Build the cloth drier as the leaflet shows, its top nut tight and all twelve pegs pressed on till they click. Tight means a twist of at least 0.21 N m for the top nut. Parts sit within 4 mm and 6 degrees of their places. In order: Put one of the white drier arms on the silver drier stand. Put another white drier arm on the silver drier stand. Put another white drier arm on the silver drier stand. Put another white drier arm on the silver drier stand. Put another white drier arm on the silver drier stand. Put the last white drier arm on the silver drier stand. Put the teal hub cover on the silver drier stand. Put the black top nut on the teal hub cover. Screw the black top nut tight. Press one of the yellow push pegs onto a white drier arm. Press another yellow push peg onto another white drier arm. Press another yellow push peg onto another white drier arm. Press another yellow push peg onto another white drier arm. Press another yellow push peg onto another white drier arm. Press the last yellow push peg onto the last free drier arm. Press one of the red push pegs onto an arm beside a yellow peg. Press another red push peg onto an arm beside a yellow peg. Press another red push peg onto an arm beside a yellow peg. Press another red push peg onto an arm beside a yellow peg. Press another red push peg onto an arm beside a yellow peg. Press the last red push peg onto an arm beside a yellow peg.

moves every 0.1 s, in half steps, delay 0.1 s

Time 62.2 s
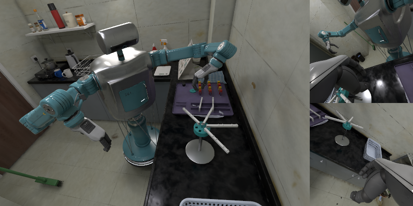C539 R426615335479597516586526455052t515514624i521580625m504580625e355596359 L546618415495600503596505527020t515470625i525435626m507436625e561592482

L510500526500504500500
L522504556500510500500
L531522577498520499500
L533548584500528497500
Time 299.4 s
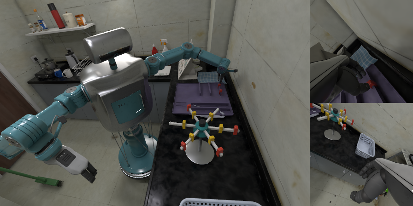C539 R420615307479597515586526455052t515514624i521580625m504580625e349596331 L614673508500600500479500402022t515472624i524435625m506435625e544599507

hold
L498512496497502500500
L497526495496502499500
L498530496
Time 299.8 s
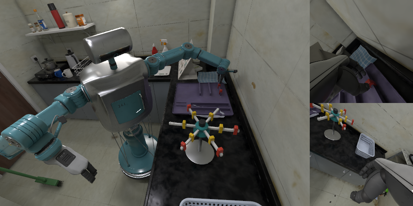C539 R420615307479597515586526455052t515514624i521580625m504580625e350596331 L614675507500600499478499402022t515472624i524435625m506435625e544600507

L500528500
L502520501
L500512500
hold
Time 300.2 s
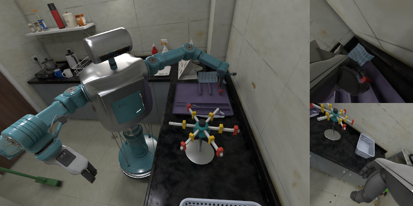C539 R420615307479597515586526455052t515514624i521580625m504580625e350596331 L614680507500600498478499403022t515472624i524435625m506435625e545601505

hold
Lt500498500i500502500m500502500
Lt500495500i500504500m500504500
Li500504500
Lt500496500i500504500m500504500
Lt500496500i500504500m500504500
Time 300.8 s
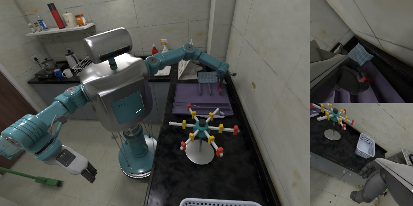C539 R420615307479597515586526455052t515514624i521580625m504580625e350596331 L614680507500600498478499403015t515468624i524438625m506438625e545601505

Lt500496500i500504500m500504500
Lt501500500i500501500m500499500
Lt501496498i499501499m500501499
Lt501493498i499502499m500502499
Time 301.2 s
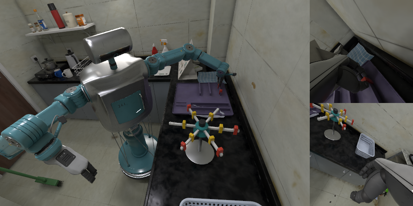C539 R420615307479597515586526455052t515514624i521580625m504580625e350596331 L614680507500600498478499403011t515467625i524441626m507441625e545601505

hold
L500498500i500504499
L500490500t500495499m499503499
L500480500
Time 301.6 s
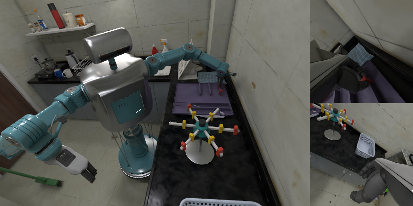C539 R420615307479597516586526455052t515514624i521580625m504580625e349596331 L614680507500600498478499403010t516466624i524440625m507440625e545601505

L500468500
L500462503
L499474502
L500490500
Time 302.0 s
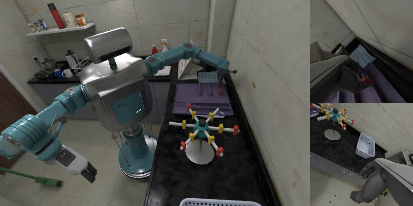C539 R420615307479597515586526455052t515514624i521580625m504580625e350596331 L614673507501600498478498403010t515466624i524441625m506441625e544599508

hold
hold
L500474497499508502500
L498444496499520502500
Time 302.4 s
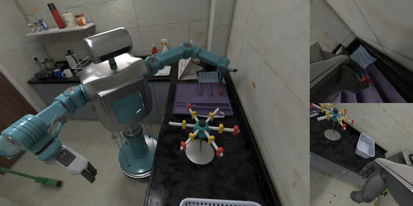C539 R420615307479597516586526455052t515514624i521580625m504580625e350596331 L614673507500600498478498403010t515466624i524441625m506441625e544599508

L496424492500534500500e467482542
L494416485500546500500
L490410477500554500500
L486408469500558500500
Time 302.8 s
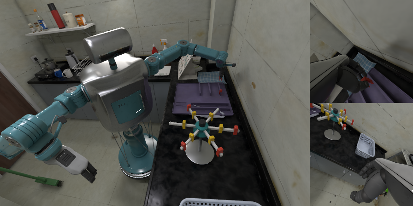C539 R420615307479597516586526455052t515514624i521580625m504580625e349596331 L613658505500600498455498411010t515466624i524441625m506441625e537595515

L484412462500560500500
L481418457500560500500
L480424451500560500500
L478430447499562502500e479500517
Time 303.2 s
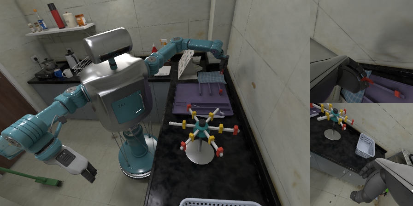C539 R420615307479597516586526455052t515514624i521580625m504580625e350596331 L610639497499600499421499439010t515466624i524441625m506441625e529591523

L474438442499562502500e486504512
L473444438500560500500e492506507
L472450435500560500500e499506502
L470456431499560502500e504506498
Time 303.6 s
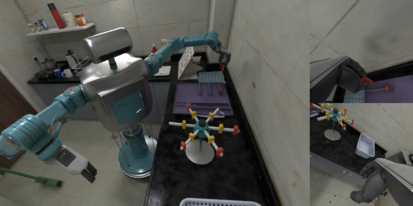C539 R420615307479597515586526455052t515514624i521580625m504580625e350596331 L604625485499600500402499480010t515466624i524441625m506441625e525591526

L470466428499562502500
L468472427500562500500
L468478424500560500500
L466486423500560500500
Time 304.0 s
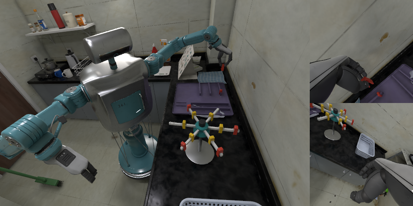C539 R420615307479597515586526455052t515514624i521580625m504580625e349596331 L597616467499600501405499531010t515466624i524441625m506441625e528592524

L466492423499560502500
L466496423499560502500
L466500423499562502500
L466502423498562499500
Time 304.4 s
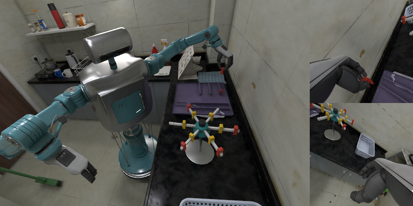C539 R420615307479597515586526455052t515514624i521580625m504580625e349596331 L590614450499600501429499570010t515466624i524441625m506441625e534594519

L465500422498560499500
L466500420499560502500
L466500420499560502500
L465502419500560500500
